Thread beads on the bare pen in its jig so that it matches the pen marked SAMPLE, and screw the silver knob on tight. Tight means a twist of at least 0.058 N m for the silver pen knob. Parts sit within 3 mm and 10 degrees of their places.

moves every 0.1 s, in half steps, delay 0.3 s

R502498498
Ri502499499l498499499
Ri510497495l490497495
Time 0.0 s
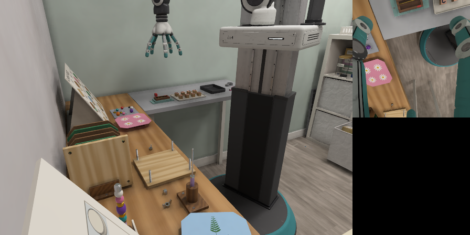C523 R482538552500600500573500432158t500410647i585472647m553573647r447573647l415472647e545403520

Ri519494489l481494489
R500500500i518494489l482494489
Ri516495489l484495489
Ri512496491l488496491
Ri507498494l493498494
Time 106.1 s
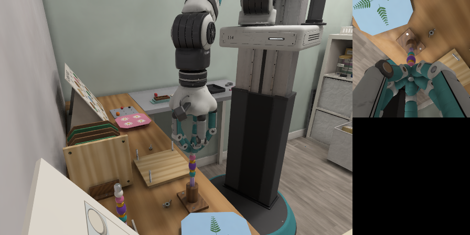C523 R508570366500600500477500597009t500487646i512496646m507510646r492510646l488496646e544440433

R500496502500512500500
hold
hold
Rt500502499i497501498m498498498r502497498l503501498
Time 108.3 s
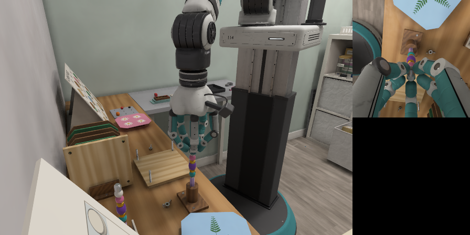C523 R508570366500600500402500521018t500483646i516495646m510514646r490514646l483495646e545439433

R500498502500398500500
R502498502500400500500
R501498504500400500500
R499498504500400500500
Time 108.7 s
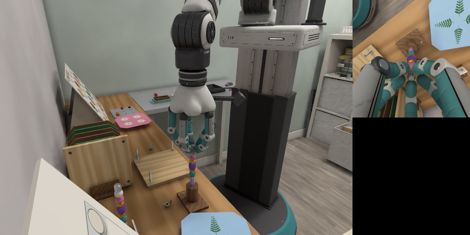C523 R508570366500600500416500446018t500482646i516495646m510514646r490514646l483495646e544439433

R500496502500400500500
R500496502500400500500
R500498502500398500500
R499498504500398500500
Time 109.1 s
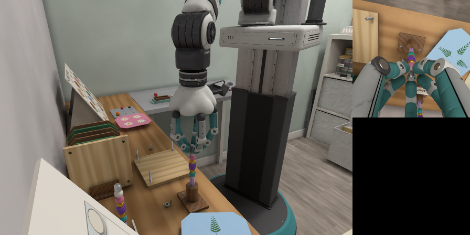C523 R508570366500600500477500403018t500482646i516495646m510514646r490514646l483495646e544439433

R501498504500400500500
R501498504498400500500
R500498502498400500500
R500496502500400500500
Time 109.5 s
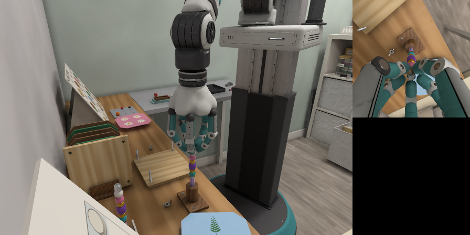C523 R508570366500600500553500415018t500482646i516495646m510514646r490514646l483495646e544440433

R500498502500400502500
R499498504500400502500
R499496504500398500500
R500496502500398500500
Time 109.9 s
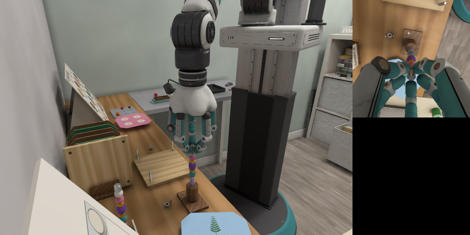C523 R508570366500600500597500476018t500482646i516495646m510514646r490514646l483495646e544439433

R500498502500400500500
R501498504500416500500
R501498504498456500500
R500498502498488500500
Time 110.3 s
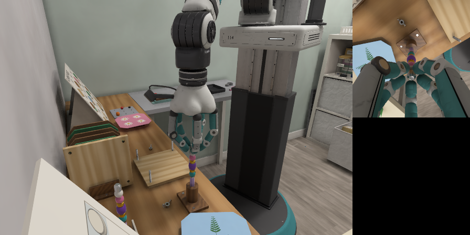C523 R508570366500600500586500552018t500482646i516495646m510514646r490514646l483495646e545439433

hold
hold
Rt500502500i498501500m499498500r502498500l502500500
Rt500504500i496501500m498497500r503496500l504501500
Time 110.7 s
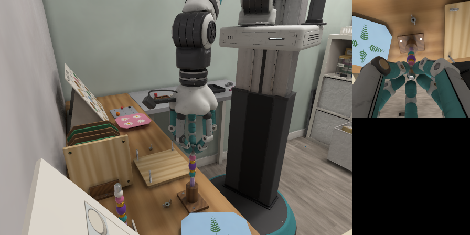C523 R508570366500600500559500580018t500482646i516495646m510514646r490514646l483495646e545439433

R499498504500502500500i496501500m498497500
R499498504500510500500t500504500i495501500m497496500r503497500l504502500
R499498504500546500500t500501500i498501499m499498499r502498499l502501499
R500498502500584500500t500503498i494502496m497496497r504495496l505502497
R502498502500598500500
